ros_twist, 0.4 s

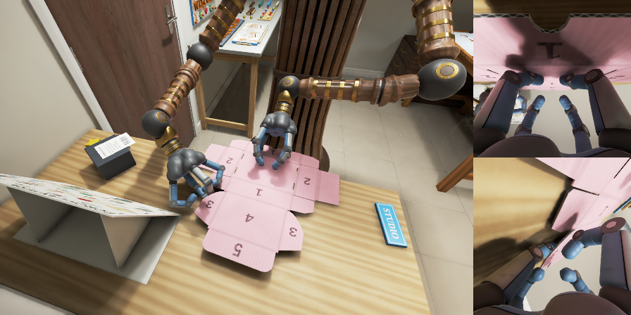R 822 -241 817, 39 68 -62, 34 52 78, 16, tips 0 -1 179, 35 0 132, 0 34 132, -34 0 132. L 637 -91 838, 82 -7 -57, -34 74 -58, 51, tips 0 34 177, 35 -2 178, 0 -37 178, -37 0 178. Base. Camera 1153 -67 1396, -66 -18 -73, -26 96 0

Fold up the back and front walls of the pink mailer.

right_twist: {linear: {x: -0.045, y: 0.046, z: 0.036}, angular: {x: 0.29, y: -0.12, z: 0.46}}
right_gripper: {position: 0.014}
right_thumb: {thumb_x: 0.000, thumb_y: 0.003, thumb_z: -0.001}
right_index: {index_x: 0.000, index_y: 0.000, index_z: 0.000}
right_middle: {middle_x: 0.000, middle_y: 0.000, middle_z: 0.000}
right_ring: {ring_x: 0.000, ring_y: 0.000, ring_z: 0.000}
left_twist: {linear: {x: 0.001, y: -0.001, z: -0.002}, angular: {x: 0.01, y: -0.01, z: 0.01}}
left_gripper: {position: 0.056}
left_thumb: {thumb_x: 0.000, thumb_y: 0.005, thumb_z: 0.002}
left_index: {index_x: 0.003, index_y: 0.004, index_z: 0.003}
left_middle: {middle_x: 0.000, middle_y: 0.000, middle_z: 0.000}
left_ring: {ring_x: 0.000, ring_y: 0.000, ring_z: 0.000}
cmd_vel: {linear: {x: 0.000, y: 0.000}, angular: {z: 0.000}}
